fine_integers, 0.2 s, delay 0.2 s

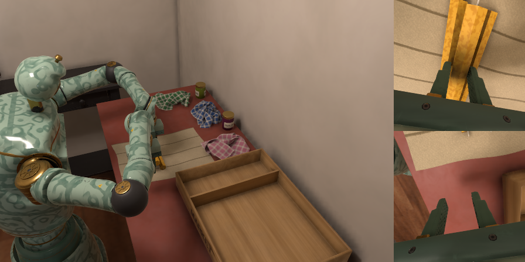R 432 -177 105, 1 -1 -100, 100 0 1, 40. L 489 7 53, -1 -1 -100, 100 1 -1, 28. Base. Camera 308 -1020 906, 28 75 -60, 93 -35 -1
43184,-17665,10520,22104,22210,15,3958,48939,737,5333,22150,22268,-135,2760,0,0,0

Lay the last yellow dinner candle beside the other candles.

43168,-17666,10555,22097,22204,24,3958,48967,808,4102,22130,22264,-125,2398,22,-2,0
